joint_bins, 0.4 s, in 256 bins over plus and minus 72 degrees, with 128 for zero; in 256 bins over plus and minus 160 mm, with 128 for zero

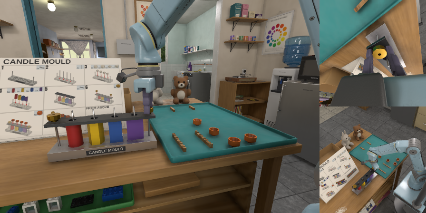R joints -53 16 -23 107 -12 69 121, 418 245 114, 0 0 -100, -92 38 0, 28. Torso joints 350. Base. Camera -26 321 232, 94 -23 -25, -24 -97 -1

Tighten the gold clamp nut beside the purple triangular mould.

128 128 128 128 128 128 129 153 128 128 128 128
